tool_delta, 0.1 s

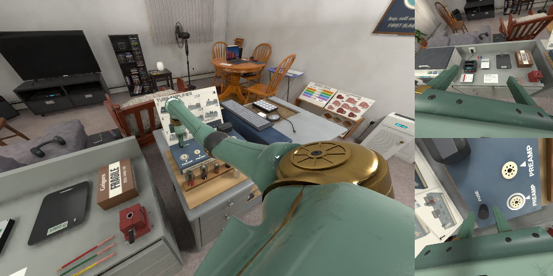R -144 500 567, 0 100 -1, 35 -1 -94, 40. L -503 47 -218, -51 55 66, 86 32 40, 110. Base. Head -50 40. Camera 605, 0 64 77, 100 0 0

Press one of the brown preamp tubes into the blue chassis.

R512508473502503492500 L500500500 B500500500
